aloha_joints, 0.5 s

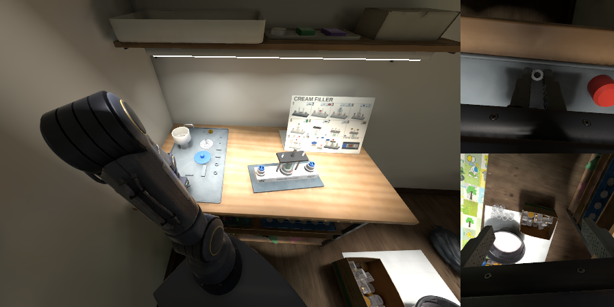R joints -20 -8 -25 102 -24 85 26, 325 -344 242, 0 0 -100, 47 88 0, 110. L joints 22 -6 -51 134 -19 32 -19, 113 445 16, 0 0 -100, -64 77 0, 14. Torso joints 454. Base. Head 43 47. Camera 29 54 647, 50 46 -73, 68 -73 0
[0.391, -0.097, -0.888, 2.338, -0.331, 0.552, -0.338, 0.13, -0.354, -0.142, -0.430, 1.772, -0.412, 1.483, 0.453, 1.00, 0.454, 0.000, 0.000, 0.000, 0.750, 0.824]

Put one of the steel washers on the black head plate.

[0.394, -0.275, -0.550, 2.334, -0.486, 0.810, 0.054, 0.07, -0.354, -0.142, -0.430, 1.772, -0.412, 1.483, 0.453, 1.00, 0.454, 0.000, 0.000, 0.000, 0.749, 0.824]
